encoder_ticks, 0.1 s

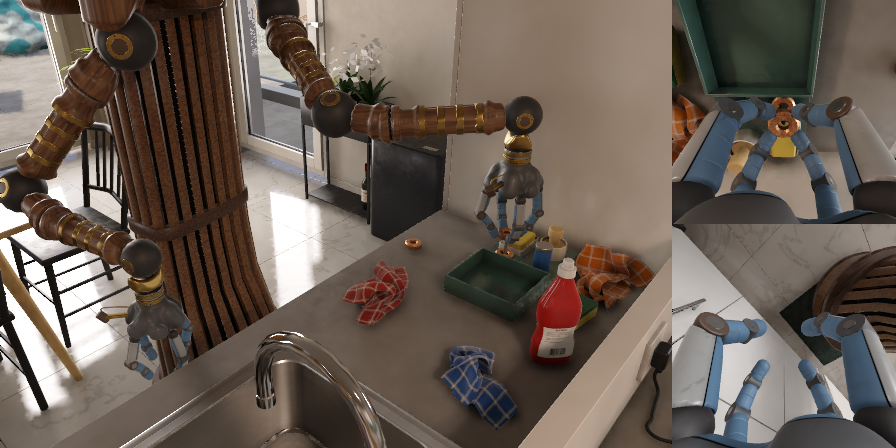R joints -40 -47 43 125 30 -87 -84, 278 -436 779, 0 0 -100, 0 100 0, 70, tips 0 -45 179, 45 0 179, 0 45 179, -45 0 179. L joints -36 65 73 69 -61 -95 11, 819 188 1009, 0 0 -100, -78 -63 0, 37, tips 0 28 178, 29 0 178, 0 -28 178, -28 0 178. Torso joints 472. Base. Camera 1223 -991 1686, -54 69 -48, 80 60 -3
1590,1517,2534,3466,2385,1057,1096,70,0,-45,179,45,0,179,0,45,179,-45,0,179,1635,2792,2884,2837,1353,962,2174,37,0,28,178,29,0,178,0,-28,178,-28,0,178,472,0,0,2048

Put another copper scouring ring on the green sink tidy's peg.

1590,1517,2534,3466,2385,1057,1096,70,0,-45,179,45,0,179,0,45,179,-45,0,179,1635,2787,2885,2835,1357,967,2175,22,0,21,175,19,-1,174,0,-18,174,-17,0,173,472,0,0,2048
